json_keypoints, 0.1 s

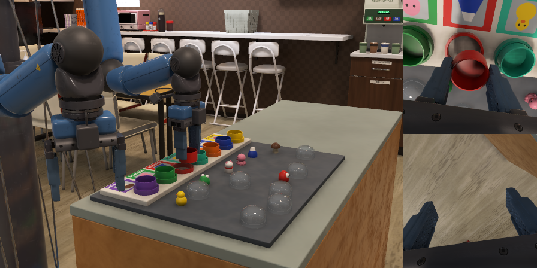R 515 -251 940, 0 0 -100, 56 83 0, 94. L 425 157 876, 0 0 -100, -1 100 0, 47. Base. Camera 1062 -728 1226, -54 80 -27, 83 56 -1
{"right": {"points": [515.2, -251.5, 1059.9, 482.8, -298.6, 940.0, 546.5, -204.1, 939.8]}, "left": {"points": [424.8, 156.2, 995.8, 425.1, 190.3, 875.9, 425.7, 123.2, 875.6]}, "base": [0.0, 0.0, 0.000]}

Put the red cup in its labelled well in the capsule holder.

{"right": {"points": [515.6, -251.3, 1059.7, 483.3, -298.4, 939.8, 547.0, -203.8, 939.6]}, "left": {"points": [414.1, 146.9, 988.5, 413.8, 178.9, 868.4, 414.4, 114.4, 868.6]}, "base": [0.0, 0.1, 0.000]}
